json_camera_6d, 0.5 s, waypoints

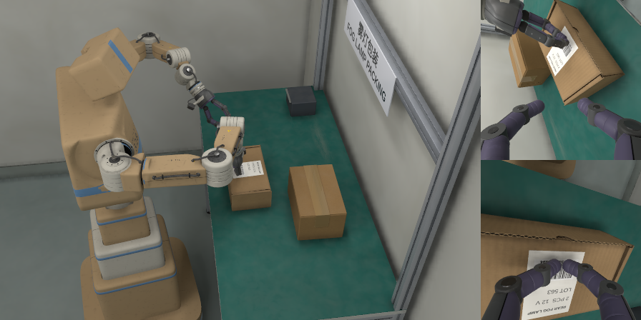R -18 29 2047, 2 44 90, -29 -86 43, 1, tips 0 -8 145, 0 10 147. L -61 -141 2094, 63 78 5, -53 38 75, 40, tips 0 29 146, 0 -28 147. Base. Camera 2340, -1 -72 -69
{"right": {"position": [-0.018, 0.029, 2.047], "rotation": [-0.956, 0.273, -0.109, -0.293, -0.855, 0.427], "gripper": 0.001, "thumb": [0.000, -0.008, 0.145], "index": [0.000, 0.010, 0.147]}, "left": {"position": [-0.061, -0.141, 2.094], "rotation": [-0.567, 0.498, -0.656, -0.534, 0.384, 0.753], "gripper": 0.040, "thumb": [0.000, 0.029, 0.146], "index": [0.000, -0.028, 0.147]}, "base": [0.000, 0.000, 0.000]}

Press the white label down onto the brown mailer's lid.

{"right": {"position": [0.039, 0.013, 2.045], "rotation": [-0.956, 0.272, -0.111, -0.293, -0.856, 0.425], "gripper": 0.003, "thumb": [0.000, -0.010, 0.147], "index": [0.000, 0.010, 0.147]}, "left": {"position": [-0.061, -0.141, 2.094], "rotation": [-0.567, 0.497, -0.657, -0.534, 0.385, 0.752], "gripper": 0.040, "thumb": [0.000, 0.029, 0.146], "index": [0.000, -0.028, 0.147]}, "base": [0.000, 0.000, 0.000]}
